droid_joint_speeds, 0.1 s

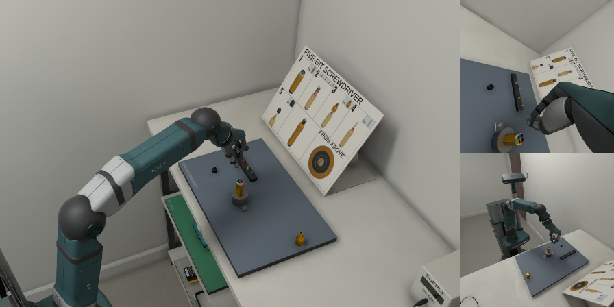R joints -9 7 79 55 -20, 598 92 146, 10 -19 -98, 91 42 1, 0, tips 15 39 124, 16 55 125, 6 44 71. Torso joints 322. Camera 4 -702 1068, 43 60 -67, 82 -57 1

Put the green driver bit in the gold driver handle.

[0.10, -0.14, 0.19, -0.02, 0.01, 1.00, 0.000, 0.000, 0.000, 0.000, 0.000, 0.000, 0.000, 0.000, 0.000, 0.000]
